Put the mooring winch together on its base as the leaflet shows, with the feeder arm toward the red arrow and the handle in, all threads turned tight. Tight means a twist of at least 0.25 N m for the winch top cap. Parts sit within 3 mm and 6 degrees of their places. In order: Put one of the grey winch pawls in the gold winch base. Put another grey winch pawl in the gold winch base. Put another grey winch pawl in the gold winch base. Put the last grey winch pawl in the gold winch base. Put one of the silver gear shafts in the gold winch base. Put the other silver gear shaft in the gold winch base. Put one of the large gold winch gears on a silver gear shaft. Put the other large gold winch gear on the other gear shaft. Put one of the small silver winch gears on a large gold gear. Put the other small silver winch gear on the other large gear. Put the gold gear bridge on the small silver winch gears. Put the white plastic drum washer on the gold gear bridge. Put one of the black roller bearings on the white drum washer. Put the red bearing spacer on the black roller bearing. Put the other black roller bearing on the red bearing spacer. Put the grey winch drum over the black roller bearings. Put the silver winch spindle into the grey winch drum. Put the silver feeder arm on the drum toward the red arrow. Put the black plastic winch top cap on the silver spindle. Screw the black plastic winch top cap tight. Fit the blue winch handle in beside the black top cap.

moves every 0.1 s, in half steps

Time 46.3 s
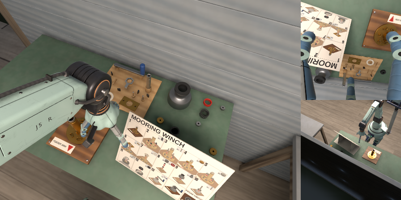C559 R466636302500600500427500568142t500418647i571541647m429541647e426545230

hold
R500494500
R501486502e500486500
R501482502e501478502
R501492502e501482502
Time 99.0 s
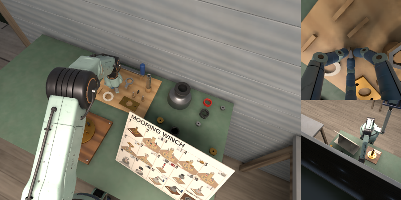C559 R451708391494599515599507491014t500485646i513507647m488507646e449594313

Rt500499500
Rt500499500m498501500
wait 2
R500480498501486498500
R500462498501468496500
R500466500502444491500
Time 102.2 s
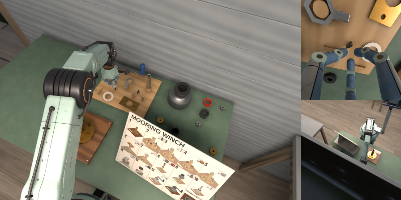C559 R450699392500600500441500419016t500484646i514508647m486508646e446596314

R500500500500498500500
hold
R500504500
R504520499
R508538500500502500500
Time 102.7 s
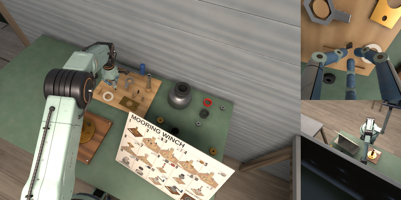C559 R450700392500600500442500419016t500484646i514508647m486508646e446597315

R506544501
R502538501
R502522500
hold
R500500500
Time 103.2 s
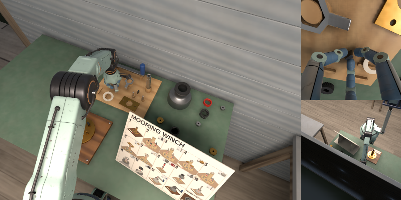C559 R451708392500600500441500419016t500484646i514508647m486508646e446602316

hold
Rt500504500i495498500m504498500
hold
Rt500505500i495497500
Rt500505500i495497499m504498500
Ri495497499m504498500
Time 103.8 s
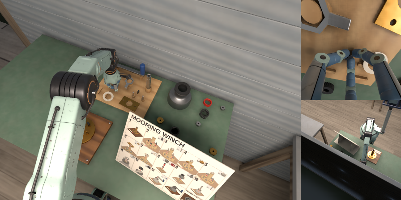C559 R451708392500600500441500419007t500489647i509506647m489506646e446602316

Rt500501500i499499499m501500500
Rt500503498i495496497m504497497
Rt500506496i491494494m508495494
R500498500m508495495
R500486500i492496496m507496496
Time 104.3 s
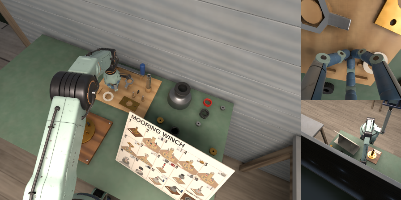C559 R451708392500600500441500419005t500489646i508505646m491505646e446602316

R500474500t500506497i493496496
R500470500
R500474498
R500486498
hold
